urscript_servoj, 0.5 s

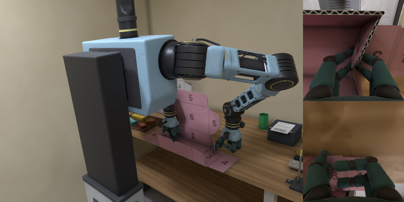R joints 76 41 -121 97 -109 47 -18, 413 -181 819, 4 9 -100, -12 -99 -9, 28, tips 19 -66 131, 19 -22 87, -19 -22 86, -19 -66 131. L joints 53 39 -95 100 55 -69 -25, 372 128 816, 0 -1 -100, 7 100 -1, 0, tips 17 7 129, 19 -6 130, -19 -4 130, -19 9 128. Torso joints 811. Base. Camera -489 -631 1410, 66 68 -31, 69 -72 -10
servoj([1.3318, 0.7160, -2.1196, 1.6891, -1.8948, 0.8185, -0.3108]) # right
rq_move(190) # right
set_thumb([0.019, -0.066, 0.131]) # right
set_index([0.019, -0.022, 0.087]) # right
set_middle([-0.019, -0.022, 0.086]) # right
set_ring([-0.019, -0.066, 0.131]) # right
servoj([0.9233, 0.6758, -1.6520, 1.7489, 0.9618, -1.2047, -0.4290]) # left
rq_move(255) # left
set_thumb([0.017, 0.007, 0.129]) # left
set_index([0.019, -0.006, 0.130]) # left
set_middle([-0.019, -0.004, 0.130]) # left
set_ring([-0.019, 0.009, 0.128]) # left
set_torso([0.811])
set_base([0.000, 0.000, 0.0000])

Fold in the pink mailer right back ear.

servoj([1.1743, 0.6267, -2.0488, 1.9324, -2.3828, 1.0422, 0.5882]) # right
rq_move(191) # right
set_index([0.019, -0.022, 0.084]) # right
set_middle([-0.019, -0.022, 0.085]) # right
set_ring([-0.019, -0.070, 0.129]) # right
servoj([0.9119, 0.6710, -1.6604, 1.7183, 0.9526, -1.1859, -0.4407]) # left
set_thumb([0.019, -0.012, 0.119]) # left
set_index([0.019, 0.025, 0.109]) # left
set_middle([-0.019, 0.023, 0.111]) # left
set_ring([-0.019, -0.016, 0.113]) # left
set_torso([0.810])
set_base([0.000, 0.000, -0.0003])
